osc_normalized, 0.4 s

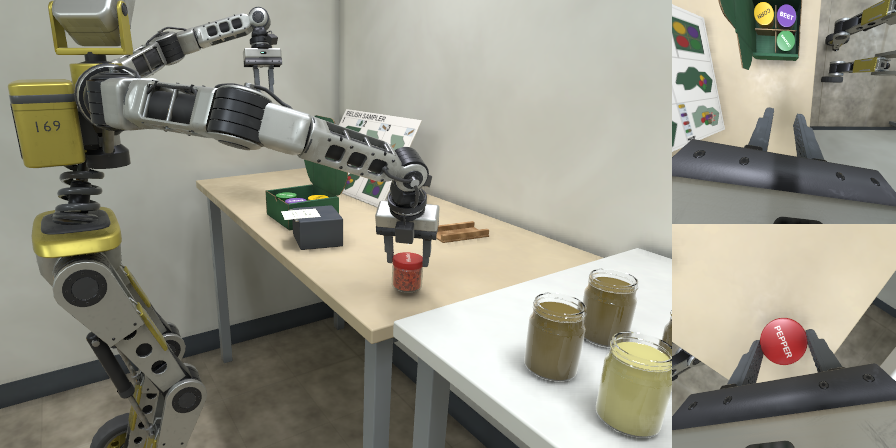R 514 -491 876, 26 26 -93, 71 -70 0, 59. L 517 262 1155, -5 -20 -98, -98 20 1, 29. Base. Camera -40 -1206 1250, 46 83 -32, 88 -48 0

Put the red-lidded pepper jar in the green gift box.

[0.022, 0.270, 0.300, 0.000, 0.000, 0.000, 0.20, 0.000, 0.000, 0.000, 0.000, 0.000, 0.000, 0.48, 0.000, 0.000, 0.000]
